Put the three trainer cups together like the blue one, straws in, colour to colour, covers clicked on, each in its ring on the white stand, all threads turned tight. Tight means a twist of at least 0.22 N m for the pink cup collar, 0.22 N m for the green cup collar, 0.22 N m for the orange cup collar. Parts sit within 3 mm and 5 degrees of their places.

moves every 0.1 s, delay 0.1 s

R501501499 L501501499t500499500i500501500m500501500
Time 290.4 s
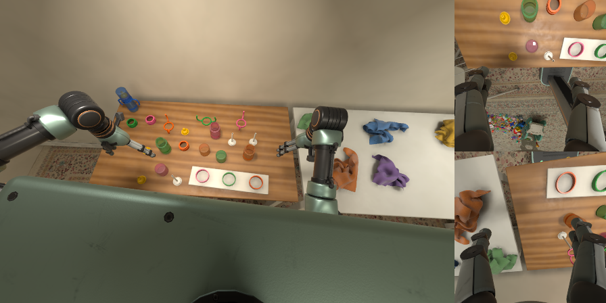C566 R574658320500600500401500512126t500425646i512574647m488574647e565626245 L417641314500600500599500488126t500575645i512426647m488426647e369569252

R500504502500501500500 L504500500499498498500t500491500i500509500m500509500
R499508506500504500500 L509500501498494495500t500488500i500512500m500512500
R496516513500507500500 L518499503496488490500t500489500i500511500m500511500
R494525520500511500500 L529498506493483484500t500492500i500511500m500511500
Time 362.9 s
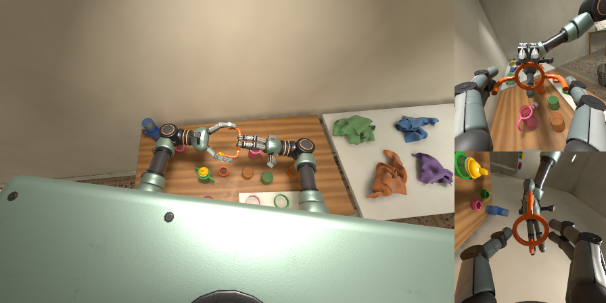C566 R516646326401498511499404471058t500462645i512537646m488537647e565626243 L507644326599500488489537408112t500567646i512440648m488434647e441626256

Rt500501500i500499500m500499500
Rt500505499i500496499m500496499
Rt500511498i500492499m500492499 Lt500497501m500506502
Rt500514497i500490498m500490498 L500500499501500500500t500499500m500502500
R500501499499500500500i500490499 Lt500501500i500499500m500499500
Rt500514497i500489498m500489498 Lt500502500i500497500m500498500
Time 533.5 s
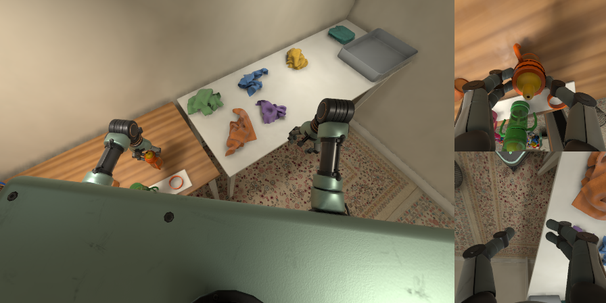C566 R577655329499600507431494572051t500465645i512534646m488534646e569624250 L412689331500600500600500494046t500531644i512468646m488468646e408618253

L500511496500555500500
L499513496499555499500
L499515496499555499500
L499517496499555500500
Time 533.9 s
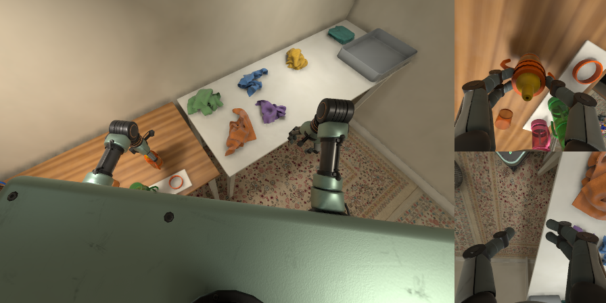C565 R577655329499600507431494572051t500465645i512534646m488534646e569624251 L411690332500600501565501424046t500530644i512468646m488468646e408618254

L499520495499555500500
L499521496498555499500
L498521496497554499500
L498521496497555500500
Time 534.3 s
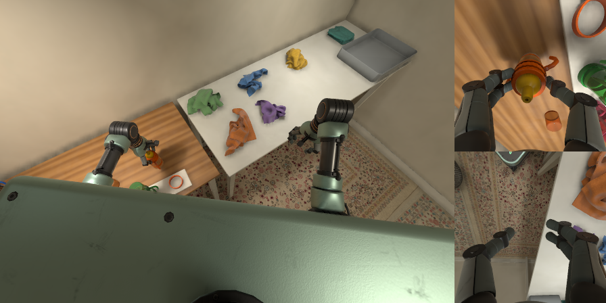C565 R577655330499600507431494572051t500465645i512534646m488534646e569624252 L411690332500600502490502400046t500531644i512468645m488468645e407618254

L499521495497555500500
L499521495497555500500
L499521495497555500500
L498520495497554500500
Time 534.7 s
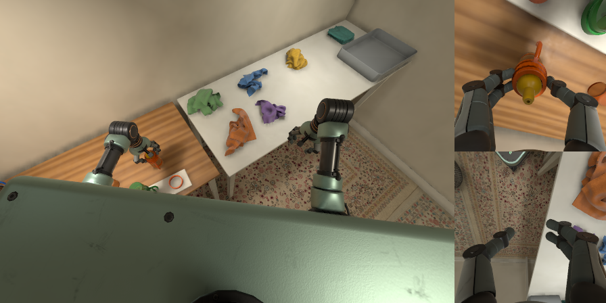C565 R577655329499600507431494572051t500465645i512534646m488534646e569624252 L410690332500600502428501431046t500532644i512469645m488469645e407618254

L498520495497554500500
L499520496498553500500
L499520496498541500500
L499520495498529500500
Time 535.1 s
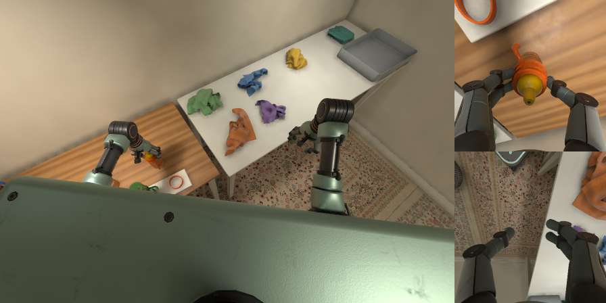C565 R577655329499600507431494572051t500465645i512534646m488534646e569624252 L410691333500600502400500506046t500532644i512469645m488469645e407617255

L499520496498523501500
L499520496498522501500
L499520496498521500500t500462484i500529492m500529492
L499520496498521500500
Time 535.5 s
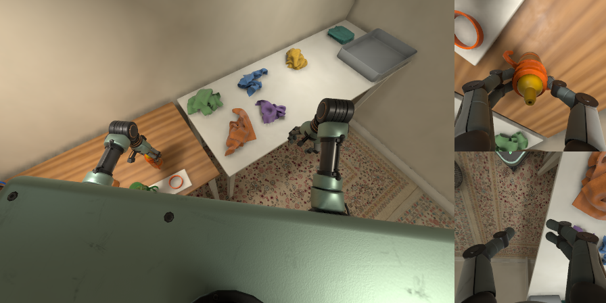C565 R577655329499600507431494572051t500465645i512534646m488534646e569624252 L410691333500600502406500534046t500532644i512469645m488469645e407618255

L499520496498522501500
L499520495498521501500
L498503502500500500500
hold
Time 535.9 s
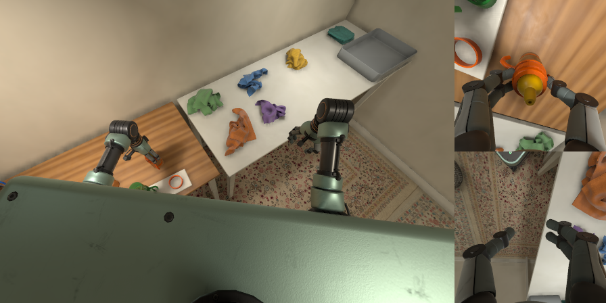C565 R577655329499600507431494572051t500465645i512534646m488534646e569624251 L410690332500600501416500555046t500532644i512469645m488469645e407617255

hold
hold
hold
hold
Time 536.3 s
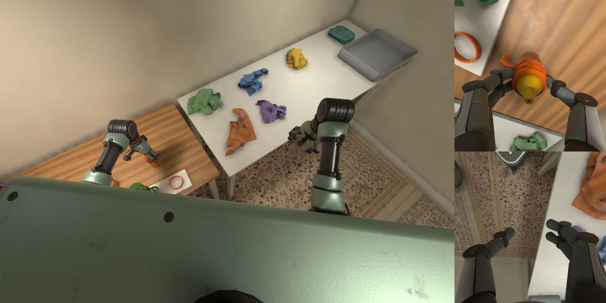C566 R577654329499600507431494572051t500465645i512534646m488534646e570624251 L411690332501600501415500552046t500531644i512468645m488469646e408617254

L500501500500500500500
hold
Li500531490m500531490
hold
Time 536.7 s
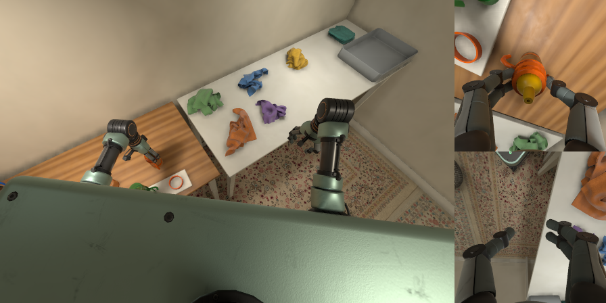C566 R577655329499600507431494572051t500465645i512534646m488534646e570624250 L411690332501600500415501552046t500531644i512468646m488468646e408617253

hold
L500500499500500500500
hold
hold
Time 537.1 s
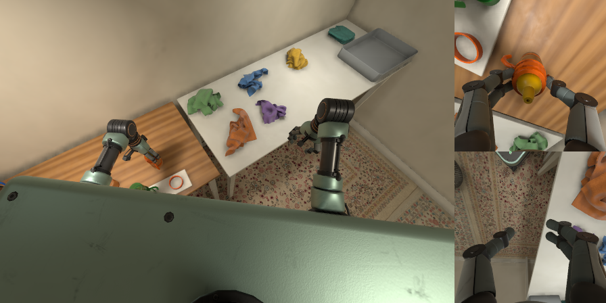C566 R577655329499600507431494572051t500465645i512534646m488534646e570624250 L411690332502600500415501552046t500531644i512468646m488468646e407617254

L501501499
hold
hold
L501503499t500478494i500518496m500518496
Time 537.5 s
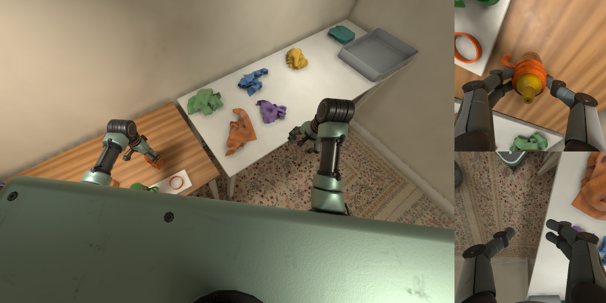C566 R577655329499600507431494572051t500465645i512534646m488534646e570624250 L411690332502600500415501552046t500531644i512468646m488468646e408617253

L500505499501500501500t500498500i500502500m500502500
L500506499t500501500i500499500m500499500
L501505499500499501500t500502500i500497500m500497500
L501501499t500502500i500496500m500496500
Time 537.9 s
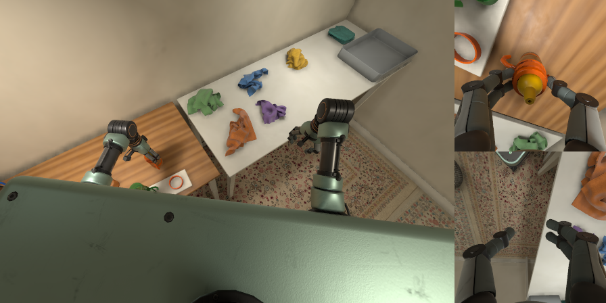C566 R577655329499600507431494572051t500465645i512534646m488534646e570624250 L411691332501600501415500552050t500534644i512467646m488467646e408617254

L500495499t500505500i500494500m500494500
L500488499t500507501i500494501
L500482498t500505501i500496501
L497480496m500498501
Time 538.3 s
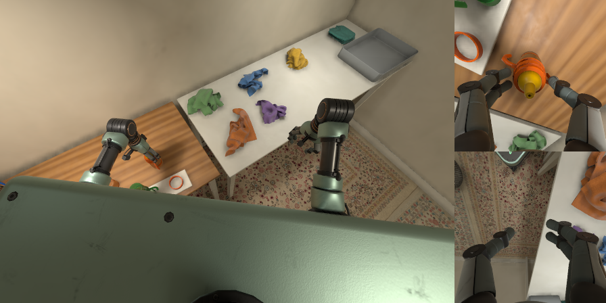C566 R577655329499600507431494572051t500465645i512534646m488534646e570624250 L411687332500600501414500552061t500540645i512461646m488462646e407617253

L491482492499499499500t500502500i500499500m500498500
L481490486499497498500t500501500i500499500m500498500
L470498480498495498500m500499500
L460505474498492498500
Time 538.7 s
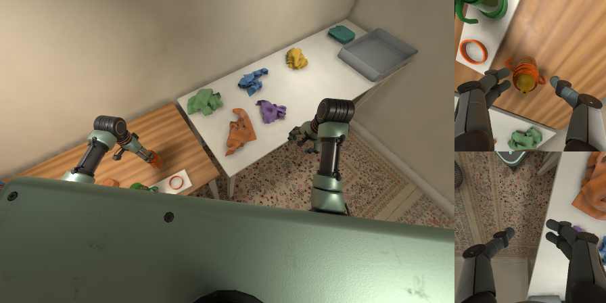C566 R577655329499600507431494572051t500465645i512534646m488534646e570624250 L405681327502600500413502549065t500542645i512460647m488459646e398612250

L452509470498490498500
L448511469499489498500
L448512472499488499500
L450518474500486501500
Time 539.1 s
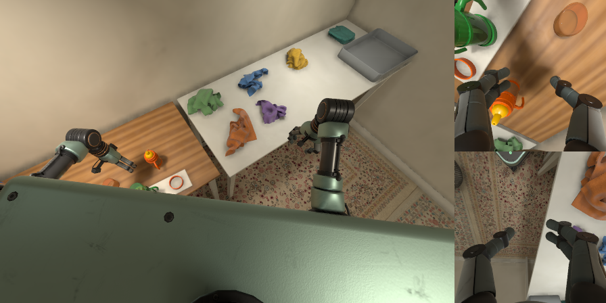C566 R577655329499600507431494572051t500465645i512534646m488534646e570624250 L385684315505600497407505536065t500542645i512459647m488459646e384598244

L453524475501486503500
L459527476502487503500
L468525479502490503500
L477521483501493503500
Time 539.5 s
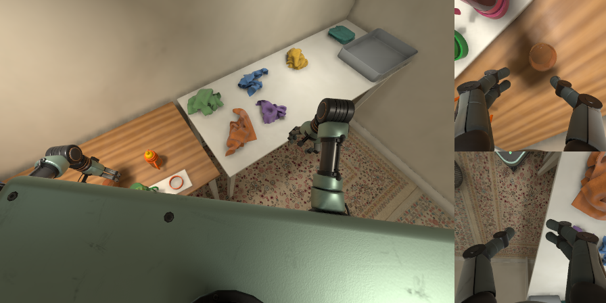C566 R577655329499600507431494572051t500465645i512534646m488534646e570624250 L366694305502600499401502517065t500542645i512459647m488459646e380592241

L486514488500495503500
L494507494
hold
hold
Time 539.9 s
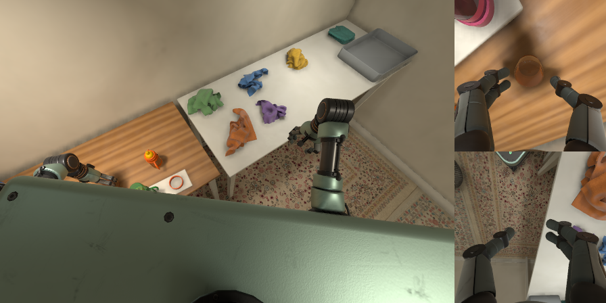C566 R577655329499600507431494572051t500465645i512534646m488534646e570624250 L360699301500600500401500511065t500542645i512459647m488459646e381595241

L501500500
hold
L501504499
L501508499
L501514499501500499500
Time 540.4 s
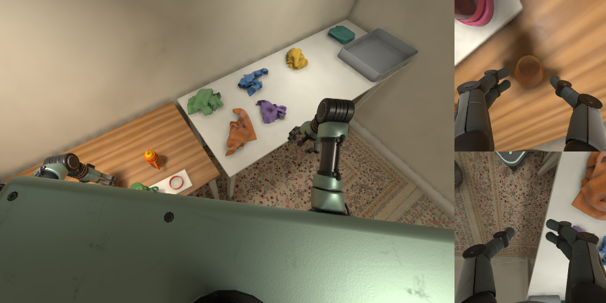C566 R577655329499600507431494572051t500465645i512534646m488534646e570624250 L360700302500600500401500511065t500542645i512459647m488459646e383596241

L500517499t500496500i500504500m500504500
L501516499t500488500i500512500m500512500
L501512500t500496500i500503500m500503500
L500506499t500498500i500502500m500502500
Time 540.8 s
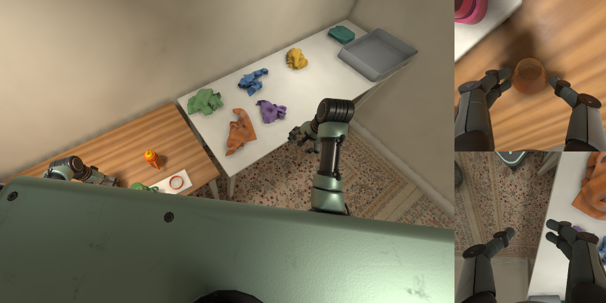C566 R577655329499600507431494572051t500465645i512534646m488534646e570624250 L361706302501600500401501511058t500538645i512463647m488463646e386600243

Lt500499500i500501500m500501500
Lt500494499i500505499m500505499
Lt500488498i500509499m500509499
Lt500499500i500501500m500501500
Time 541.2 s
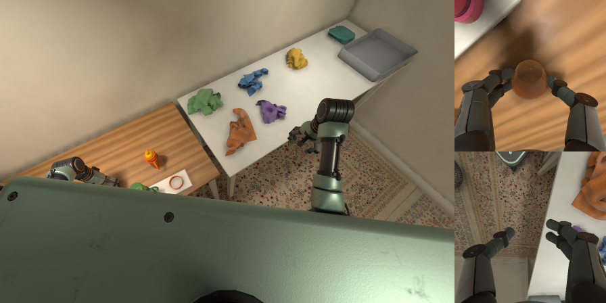C566 R577655329499600507431494572051t500465645i512534646m488534646e570624250 L360707302500600500401500511050t500534645i512467647m488467646e387602243

Lt500496500i500504500m500504500
Lt500491498i500507499m500507499
L501496500t500486497i500510498m500510498
L503491501499501500500t500487497
L507481505498502499500t500486497i500511498m500511498
L512472511496504497500t500487497
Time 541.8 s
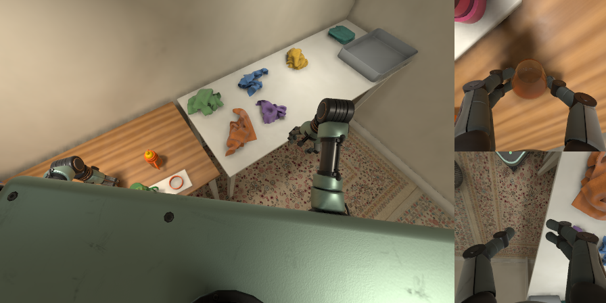C566 R577655329499600507431494572051t500465645i512534646m488534646e570624250 L361704302501600499401501512048t500532645i512468646m488468646e385599243

L518461515494507496500
L523454518492509495500
L525449517490511495500
L527447516489512496500
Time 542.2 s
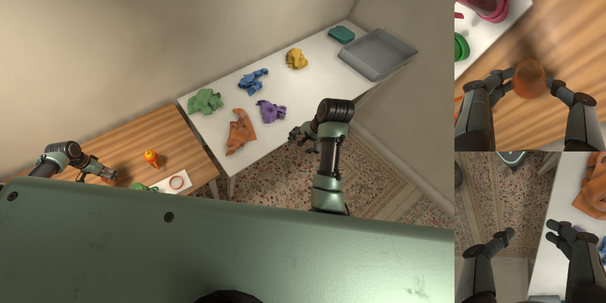C566 R577655329499600507431494572051t500465645i512534646m488534646e570624250 L369687309506599490403508522047t500532645i512468646m488468646e379592246

L530452513491513497500
L534463512494514498500
L540476515500513499500
L546488520505512500500
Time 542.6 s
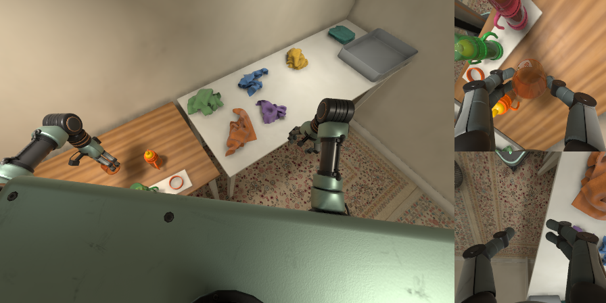C566 R577655329499600507431494572051t500465645i512534646m488534646e570624250 L382668315506597478409514540047t500532645i512468646m488468646e380592251

L550496525509511501500
L551499528511510501500
L546500526512508501500
L536501521510506501500
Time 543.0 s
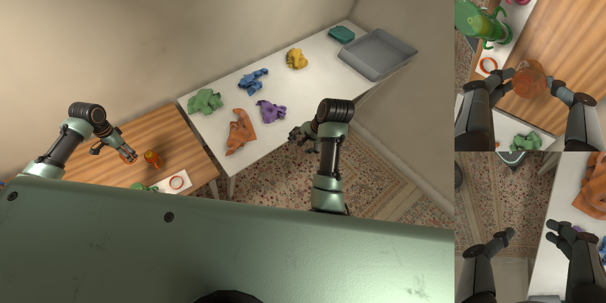C566 R577655329499600507431494572051t500465645i512534646m488534646e570624250 L400666325502599488416508553047t500532645i512468646m488468646e388602253

L523503513507504501500
L513505507505503501500
L505504502
hold
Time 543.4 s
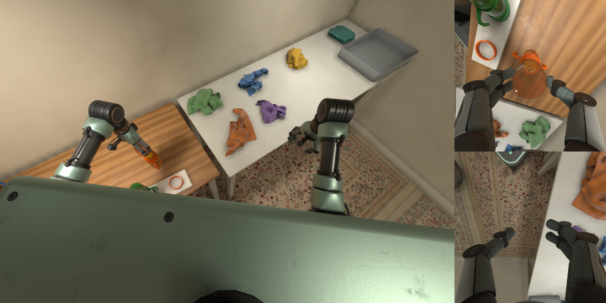C566 R577655329499600507431494572051t500465645i512534646m488534646e570624250 L411667331500600499420500559047t500532645i512468646m488468646e397610253

hold
hold
L500504500499500501500t500479494i500517496m500517496
L501508501496500503500t500468488i500525493m500525493
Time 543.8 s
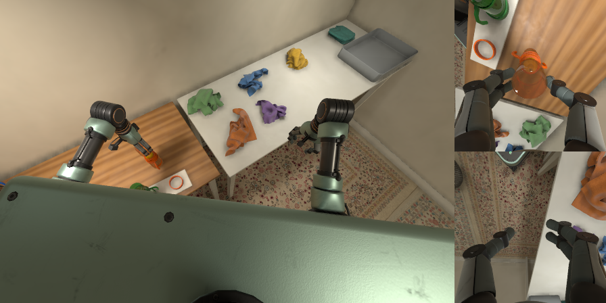C566 R577655329499600507431494572051t500465645i512534646m488534646e570624250 L411668332500600500420500560047t500532645i512468646m488468646e398611253

L503514503491500507500t500463485i500529491m500529491
L505518506486500510500t500463483i500530490m500530490
L507517507486500510500i500531490m500531490
L506512505490500508500
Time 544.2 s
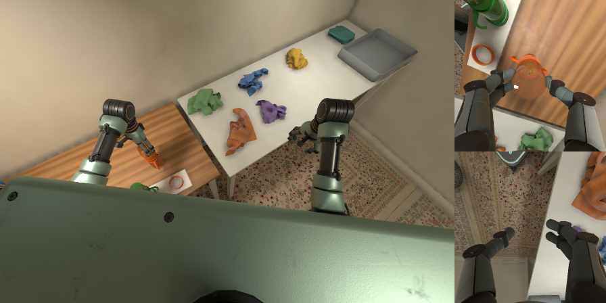C566 R577655329499600507431494572051t500465645i512534646m488534646e570624250 L412674334490598485420501560045t500530645i512469646m488469646e414618265

L503509501494500505500
L500507499
L499505497
L499503497
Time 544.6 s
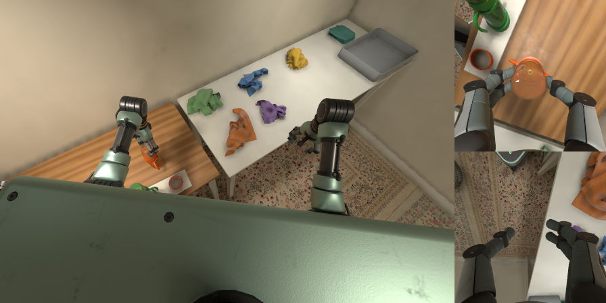C566 R577655328499600507431494572051t500465645i512534646m488534646e570624249 L413677334484596477420501560046t500531645i512468646m488468646e419619268

L499502497
L499501497
L499501497501500500500
L498502497502500499500
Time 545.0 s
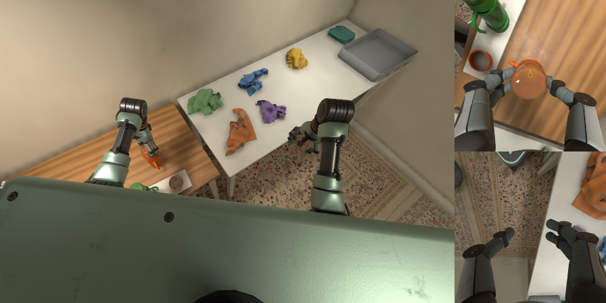C566 R577655329499600507431494572051t500465645i512534646m488534646e570624250 L412678333484596478420500560046t500531645i512468647m488468646e418619266

L498503496504500497500
L497503495507500495500
L496503495508500494500
L496503495508500493500
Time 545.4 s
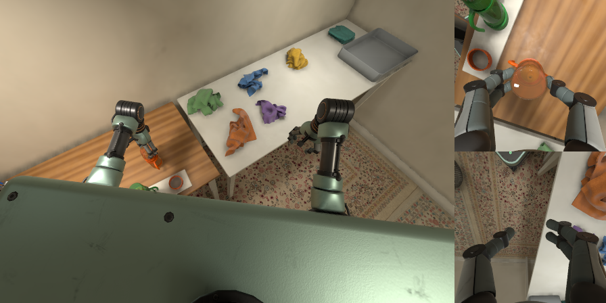C566 R577655328499600507431494572051t500465645i512534646m488534646e569624250 L411678333488598483420500560046t500531645i512468647m488468646e414618263

L497503495508500494500
L498503496508500494500
L499503497507500495500
L500503499505500496500
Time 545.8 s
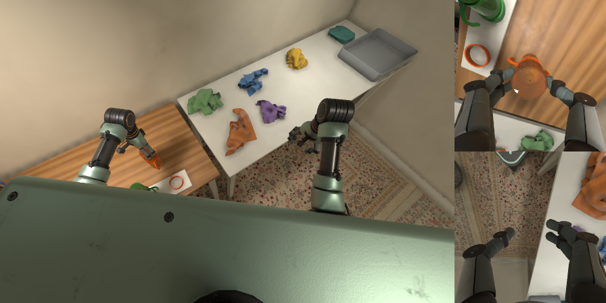C566 R577655329499600507431494572051t500465645i512534646m488534646e570624250 L410679331498600496420500560046t500531645i512468647m488468646e404615254

hold
hold
hold
hold
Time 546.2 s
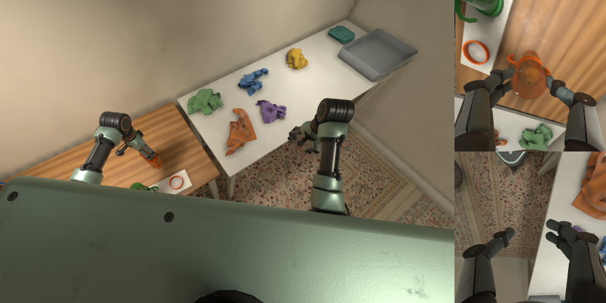C566 R577655329499600507431494572051t500465645i512534646m488534646e570624250 L410680332501600500420501560046t500531645i512468647m488468646e403614253

hold
L500502498
L500504498
L500506499
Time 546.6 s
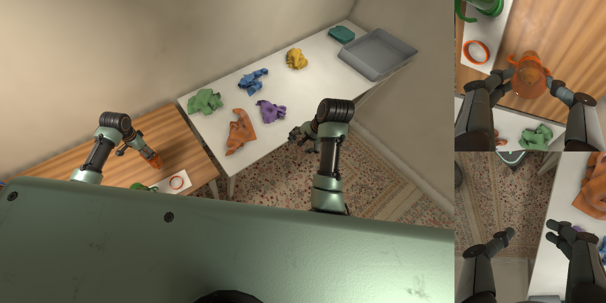C566 R577655329499600507431494572051t500465645i512534646m488534646e570624250 L410680331501600500420501560046t500531645i512468647m488468646e403614253

L501508499
L501509499
L501511499
L500513499
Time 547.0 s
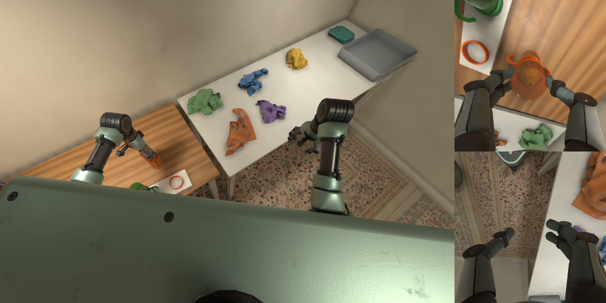C566 R577655329499600507431494572051t500465645i512534646m488534646e569624251 L410681332500600500420500560046t500531644i512468647m488468646e403615254

L500511499
L500513498
L500515498
L500517499
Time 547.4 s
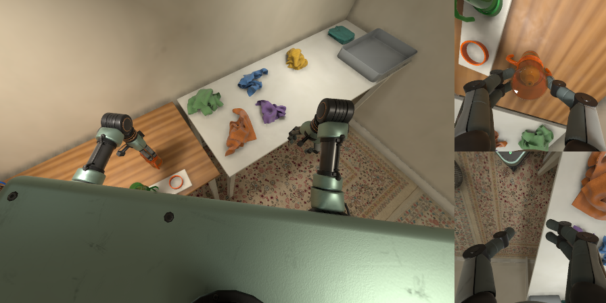C565 R577655329499600507431494572051t500465645i512534646m488534646e569624251 L410682333500600500420500560046t500532644i512469646m488468646e403615254

L500519499
L499502501500500500500
hold
hold
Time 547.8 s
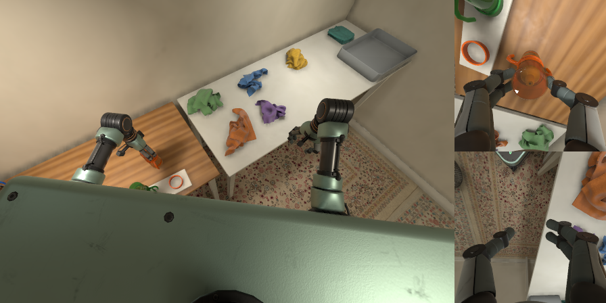C566 R577655329499600507431494572051t500465645i512534646m488534646e569624251 L410681332501600500420500560046t500532644i512469646m488469646e403615254

hold
hold
L500504499
hold
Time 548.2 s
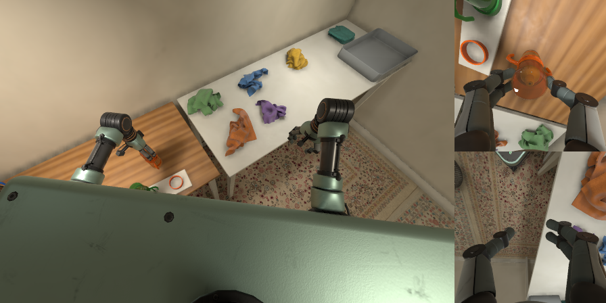C566 R577655329499600507431494572051t500465645i512534646m488534646e569624251 L410681332501600500420501560046t500532644i512469646m488469646e403615254

hold
L500501500t500463486i500530491m500530491
L501497499500499500500t500465488i500528492m500528492
L504491496500495501500t500467488i500526492m500526492
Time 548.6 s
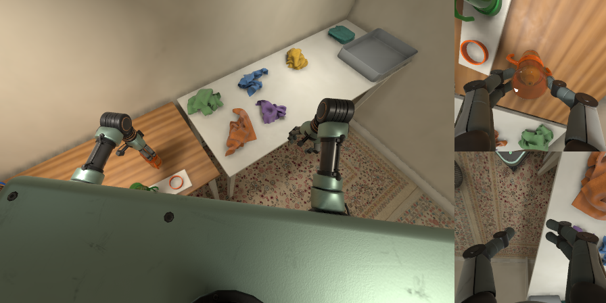C566 R577655329499600507431494572051t500465645i512534646m488534646e570624250 L410681332501600500420501560046t500532644i512468646m488468646e403614253

L507485493501491501500t500465487i500529491m500529491
L513480487502484501500t500463485i500531490m500531490
L518477482502477501500t500462484i500531489
L523479477502471501500
